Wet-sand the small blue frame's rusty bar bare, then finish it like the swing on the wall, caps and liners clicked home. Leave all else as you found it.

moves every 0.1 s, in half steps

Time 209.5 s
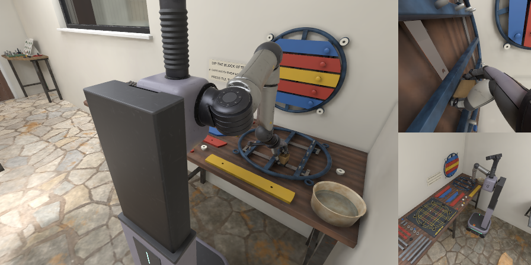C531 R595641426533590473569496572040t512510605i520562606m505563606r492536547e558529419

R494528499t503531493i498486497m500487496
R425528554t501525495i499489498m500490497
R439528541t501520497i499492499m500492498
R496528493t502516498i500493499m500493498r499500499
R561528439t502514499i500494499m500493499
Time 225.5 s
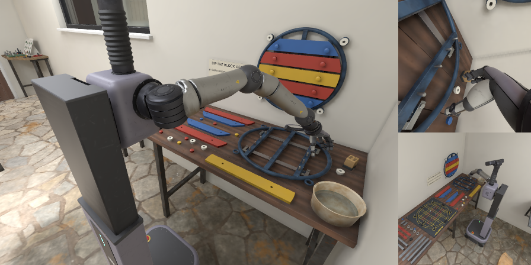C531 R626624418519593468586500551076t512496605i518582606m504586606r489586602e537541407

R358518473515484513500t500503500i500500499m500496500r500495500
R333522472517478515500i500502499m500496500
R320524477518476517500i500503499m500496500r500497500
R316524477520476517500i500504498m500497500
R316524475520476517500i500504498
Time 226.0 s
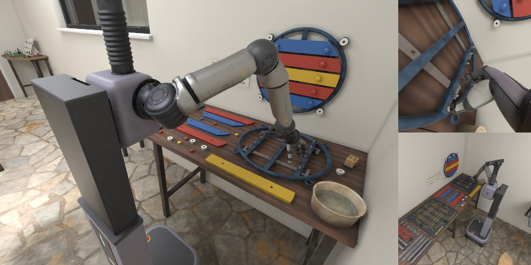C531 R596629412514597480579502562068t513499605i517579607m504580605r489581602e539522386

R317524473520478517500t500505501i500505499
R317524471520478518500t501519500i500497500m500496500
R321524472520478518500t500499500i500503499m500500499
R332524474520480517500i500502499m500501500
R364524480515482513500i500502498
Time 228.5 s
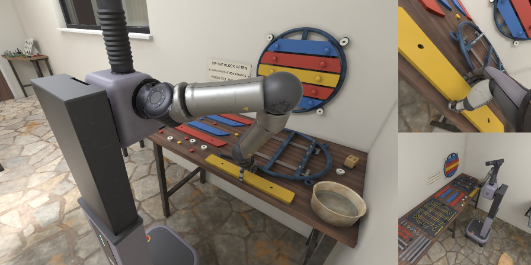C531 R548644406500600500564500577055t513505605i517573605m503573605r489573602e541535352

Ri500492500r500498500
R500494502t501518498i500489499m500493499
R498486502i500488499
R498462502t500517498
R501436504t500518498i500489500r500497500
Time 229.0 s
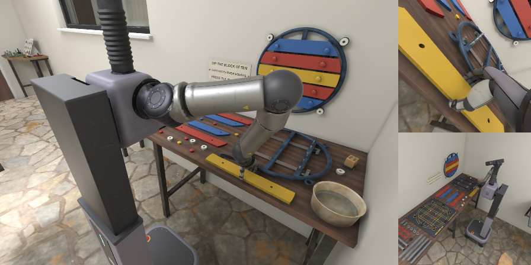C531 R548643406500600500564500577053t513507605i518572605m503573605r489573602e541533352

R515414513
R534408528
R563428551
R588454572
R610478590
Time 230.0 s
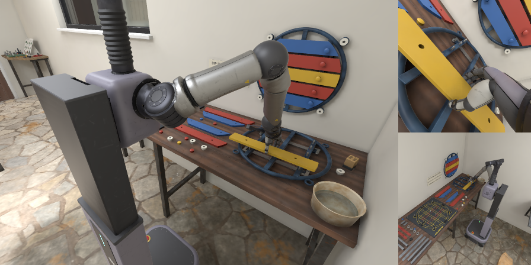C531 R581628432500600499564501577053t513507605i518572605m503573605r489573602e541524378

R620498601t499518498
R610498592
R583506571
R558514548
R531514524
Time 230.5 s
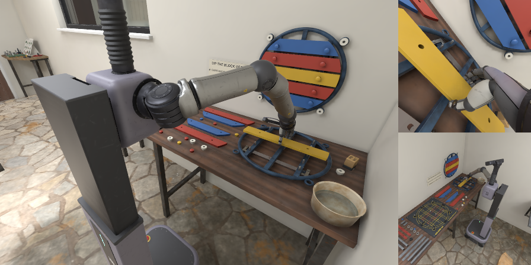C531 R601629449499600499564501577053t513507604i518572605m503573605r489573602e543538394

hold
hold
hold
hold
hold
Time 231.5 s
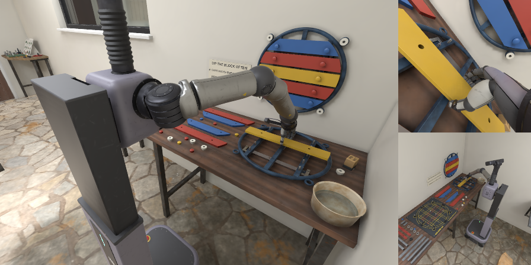C531 R603630450500600500564500577053t513507604i518572605m503573605r489573602e543541395

R498496498
hold
hold
R498500498500498500500
R498506498502496502500
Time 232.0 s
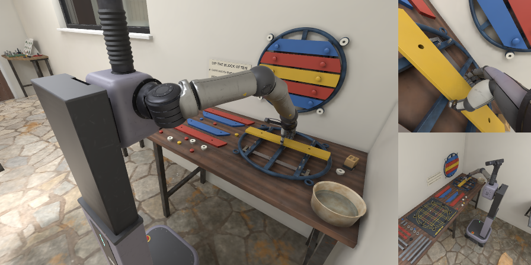C531 R603630450500600500564500577053t513507604i518572605m503573605r489573602e543541395

R498510498
R498514500
R498516500
R496520501
R496522499
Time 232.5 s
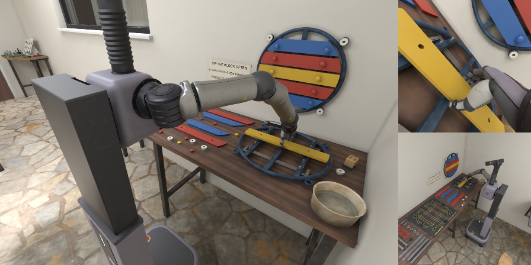C531 R603633450499600501562500578053t513507604i518572605m503573605r489573602e544545394

R496520499
R498512498
R498504500
hold
hold
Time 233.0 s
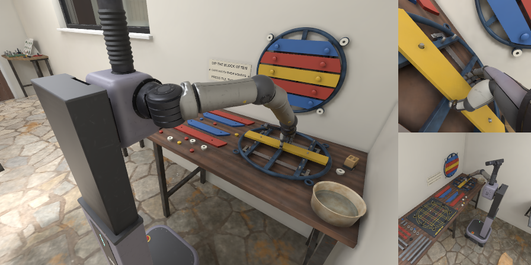C531 R603637450499600501562500578053t513507604i518572605m503573605r489573602e544548394

hold
hold
hold
hold
R496496501
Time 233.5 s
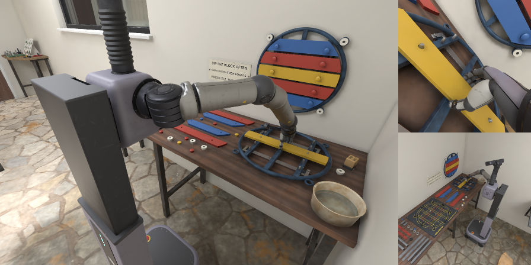C531 R603637450499600501562500578053t513507604i518572605m503573605r489573602e544548394

hold
hold
R498500500t499509500i500495500m500497500r501499500
R498502500t501500500i500499500m500499500r500499500
Rt500499500i500502500m500502500r500502500
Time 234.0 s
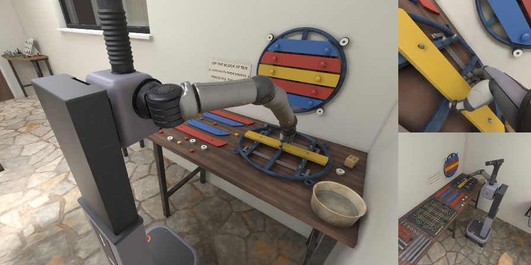C531 R603637450499600501562500578055t513506605i518573605m503573605r490573602e544548395

R496500499t500498500i500503500m500503500r500503500
Rt500497500i500504500m500504500r500505500
R498498498i500503500
R498492500r500502500
R498482500
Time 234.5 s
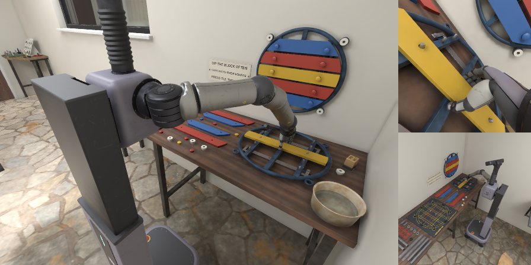C531 R603637450499600501562500578062t513502605i518577605m503577605r489578602e544548395

R498468500
R496454499
R492438500
R482428500
R453436501
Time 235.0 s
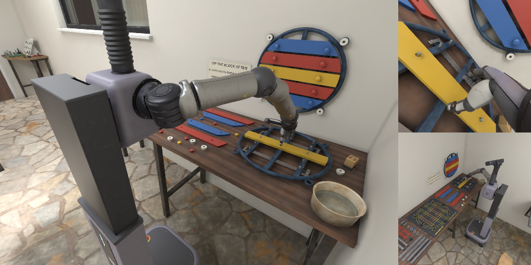C531 R602629450499600501562500578063t513502605i518577605m503577605r489578602e543540394

R425456501
R412476499
R416488498
R443494499
R467498498
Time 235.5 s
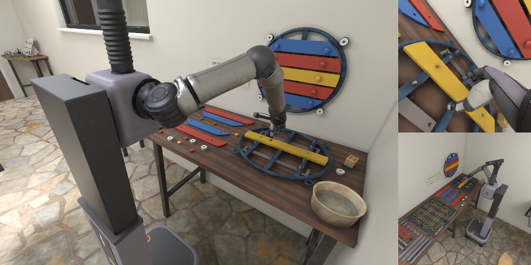C531 R588623450499600501562500578063t513502605i518577605m503577605r489578602e540527393

hold
hold
hold
hold
B504499505
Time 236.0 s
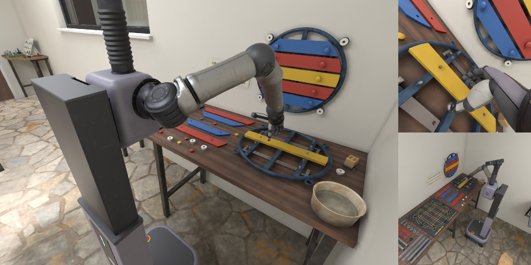C531 R587623450499600501562500578063t513502605i518577605m503577605r489578602e539526393

B513499518
B527500535
B539501551
B546501561
B547501563
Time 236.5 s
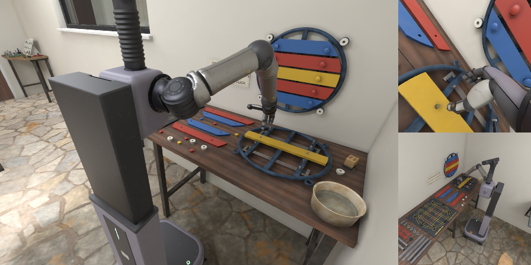C531 R586623482499600501551500586063t513502605i518577605m503577605r489578602e547526419

B543501557
B534501545
B521500529
hold
hold
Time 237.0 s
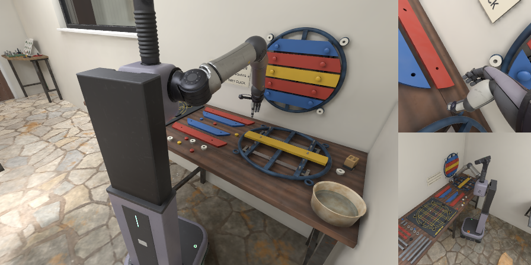C531 R580624515499600500538500592063t513502605i518577605m503577605r489578602e550525446

hold
hold
hold
hold
hold
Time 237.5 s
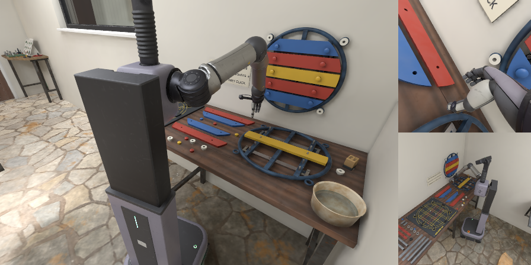C531 R580623514499600500539500592063t513502605i518577605m503577605r489578602e550526445

hold
R479504518500504500500t500497500i500502500m500502500r500502500
R460512543500510500500
R432524577500516498500i500502500m500502500r500502500
R410532601500522498500
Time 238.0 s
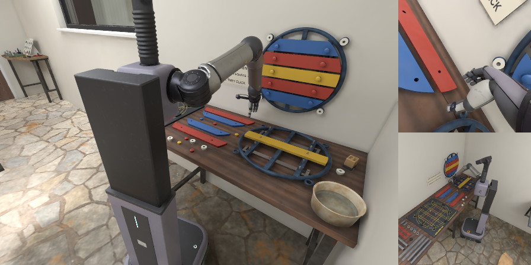C531 R576625519499600500543500591067t513499605i518579605m503579605r489580602e545526452

R395538619500526498500
R388540626500528498500
R388538624500528498500
R391536619502526498500
R405530598502520500500
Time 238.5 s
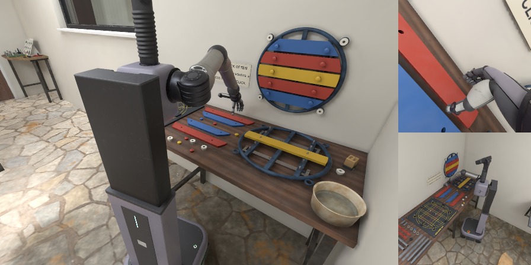C531 R557633542500600499559501581068t513499605i518579605m503579605r489580602e515539476

R425524574504514499500
R452514544
R475508519502504500500
R491502506
hold
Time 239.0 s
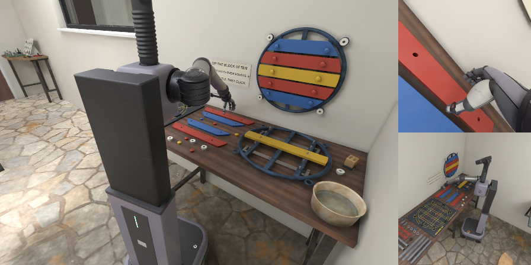C531 R547637551500600500564500577068t513499605i518579605m503579605r489580602e502550480

hold
hold
R498512498
R496526499
R496534499
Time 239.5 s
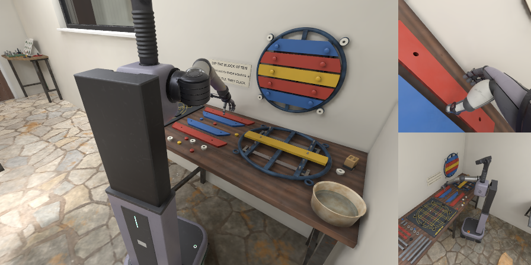C531 R547638552500600500564500577068t513499605i518579605m503579605r489580602e502552480

R496534499
R498526500
R498518498t500504500i500496500m500496500r500496500
R498512498t500505500m500495500r500495500
R500506498t500505500i500495500m500495500r500495500
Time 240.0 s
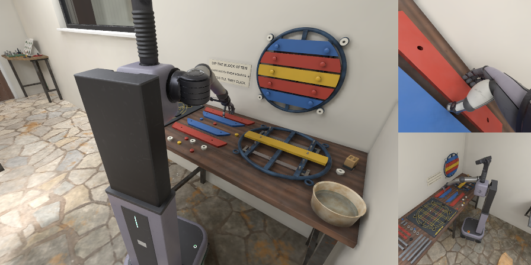C531 R547644552500600500564500577062t513502605i518577605m503576605r489577602e503557480

Rt500505500i500495500m500495500r500495500
Rt500505500i500495500m500496500r500496500
R498500498i500499500m500499500r500495500
Rt500511500i500496500m500498500
Rt500517499i500493500m500496500r500498500
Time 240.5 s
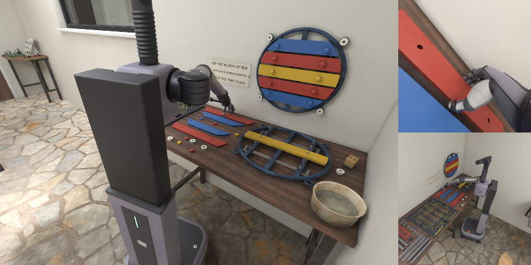C531 R547644552500600500564500577055t513505605i518573605m503573605r489572602e503557480

R498498498t501518499i500492500r500498500
R498494498t501519498i500490499m500494499r500497500
R498484500t501518498m500493499
R498458500
R501428496t500518498
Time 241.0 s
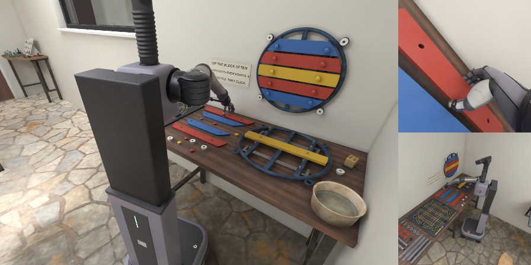C531 R547643552500600500564500577053t514506605i518572605m503572605r489572602e503556480

R511408473
R522406445
R538430405
R546458373
R554482349
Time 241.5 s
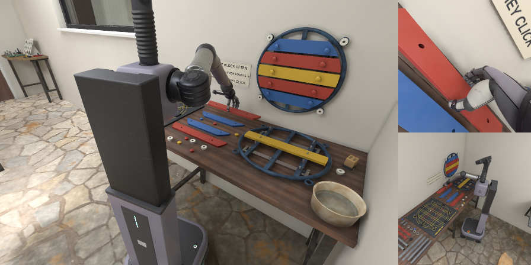C531 R553628540501600500564499576053t514506605i518572605m503572605r489572602e508533476

R556492338
R557496334
R556496332
R558498329
R558498329
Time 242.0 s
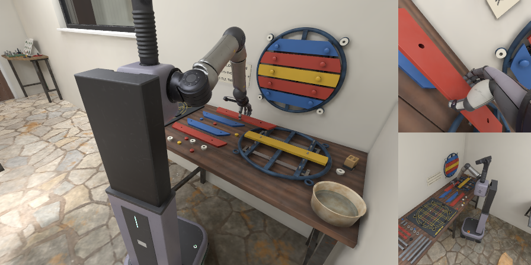C531 R566627507501600501564499577053t514506605i518572605m503572605r489572602e535518457

R560498329
R560498329
R562498329
R560500329
R560500329
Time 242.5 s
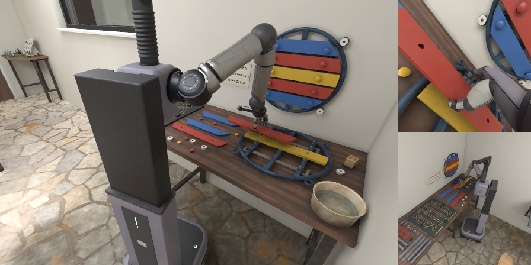C531 R579627474500600501564499577053t514506605i518572605m503572605r489572602e553515427

R558500331498498500500
R556500340t498518498r501497500
R551504355e499520362
R538512384e496520407
R528520417e500520451
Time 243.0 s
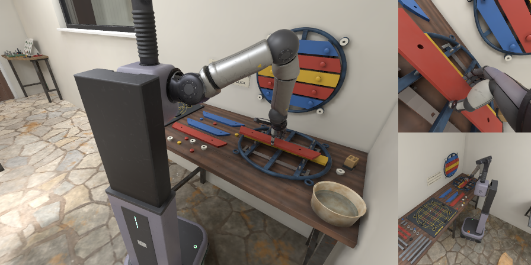C531 R590628443500600501563499577053t512506604i518572605m503572605r490573602e555518397

R515518452e502514479
R508510478e503508493
Rt501518498r500497500e502504498
hold
hold
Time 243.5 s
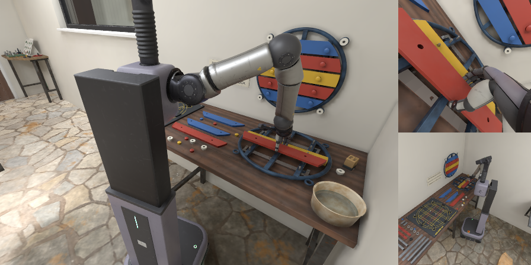C531 R592630437500600500563500577053t513506604i518572605m503572605r490572602e556520394

hold
hold
hold
hold
R498498502
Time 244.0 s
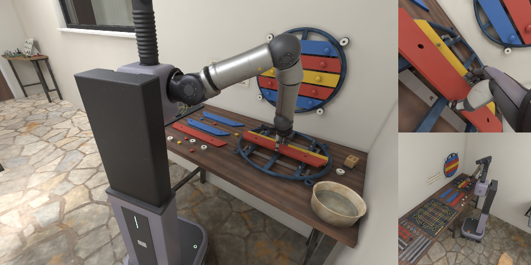C531 R593630437500600500563500577053t513506604i518572605m503572605r490572602e556520394

hold
hold
hold
R496502503
R496506503500500498500e505500526
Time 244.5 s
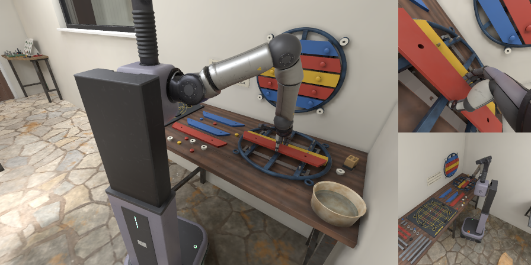C531 R593630437500600500563500577053t513506604i518572605m503572605r490572602e556520394

R496510503e508502531
R496514503e508506531
R496518503e510512520
R498522500
R498522500
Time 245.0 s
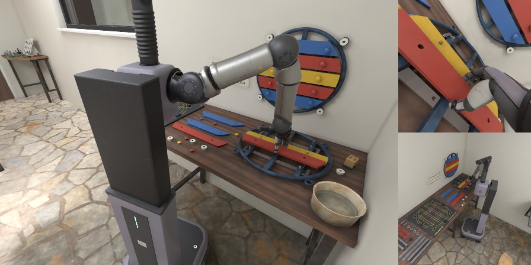C531 R592634438501600500563500577053t513506604i518572605m503572605r490572602e557521399

R498522500
R498514502e507512515
Re505506515
Rt501517499i499492500m501495500
hold
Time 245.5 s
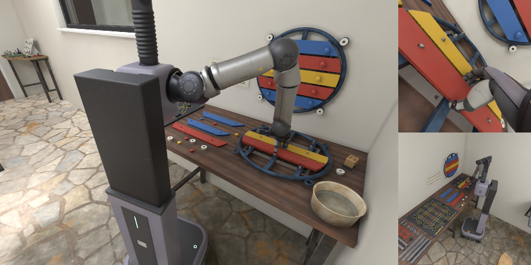C531 R592636438501600500563499577053t513506604i518571605m503572605r490572602e559523402

Rm501496500
R498500502498500500500t500519498
Ri500491500m500495499
hold
hold
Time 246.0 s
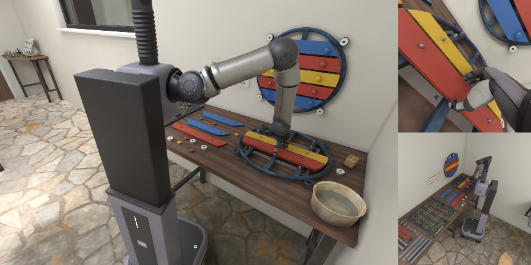C531 R592636438501600500563500577053t513506604i517571605m503571605r490572602e559523402

R498504502t500515499i500493500m500496500r500498500
R498506502t500505500i500498500m500499500r500499500
Rt500499500i500501500m500501500r500501500
Rt500498500i500502500m500503500r500503500
R500506502t500498500i500504500m500504500r500504500
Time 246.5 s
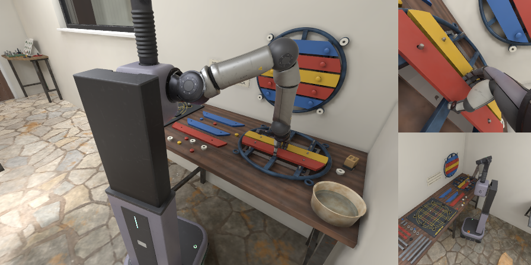C531 R592637438502600500563499577056t513503604i517572606m503571604r490573602e559524403

Rt500497500i500505500m500506501r500504500
R500498502i500505500r500504500
R500490502i500505500m501506501r500504500
R501474504i500505500m501507501e488474513
R501460504i500505499r500503500e482462514
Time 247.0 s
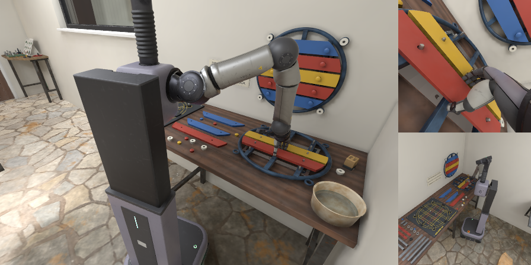C531 R592636437501600499563500577062t513500604i517575606m504575605r490577602e558522403

R501464504i500505499m500505500r500501500e485472495
Rt500501500i500502499m500500499e491490467
R498490500i500499500m500498500r500499500e496508450
Re497514445
R498496502500502500500t500498500i500501500m500501500r500502500e497514454
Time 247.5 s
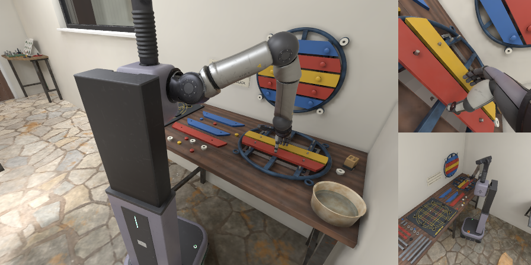C531 R593631438501600499563500577065t513501604i517578605m504578605r490578602e556520398

R491486514500508500500e495492495
R481474528500518500500e492468551
R465472562500530500500
R446482596500542500500
R426494629500550500500
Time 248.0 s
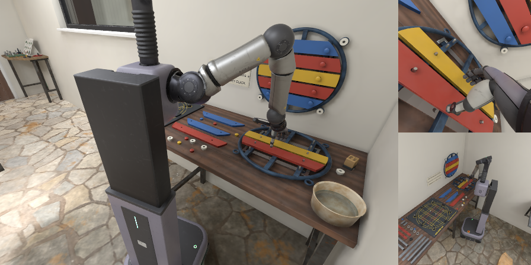C531 R590628443501600500571500570068t513499604i518579605m504579605r490580602e554514410

R413502648500554500500
R404504656500558500500
R402504654500560500500
R403504648500556502500
R408504641500550502500
